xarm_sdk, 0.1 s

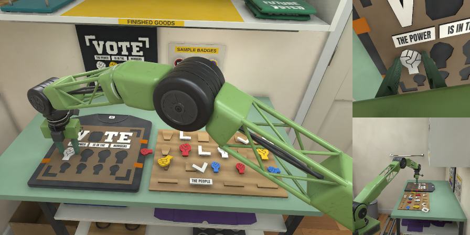R 1128 166 20, 0 0 -100, -84 -54 0, 43. Base. Camera 487 472 648, 42 -67 -61, -84 -54 2
arm.set_servo_cartesian([1128.2, 165.6, 20.0, 180.0, -0.2, -57.1])
arm.set_gripper_position(355)
base.move(0.0, 0.0, 0.0)

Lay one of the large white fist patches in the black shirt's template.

arm.set_gripper_position(387)
base.move(0.1, 0.1, 0.0)
